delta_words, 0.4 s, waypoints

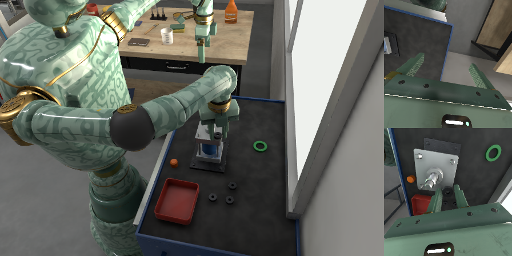R 50 651 613, 0 100 0, 99 0 16, 30. L 21 573 989, 0 100 0, 22 0 98, 110. Base. Camera 795, -4 71 70, 100 5 0

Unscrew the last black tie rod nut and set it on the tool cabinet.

R left 1 cw 32 close 16 B500500500
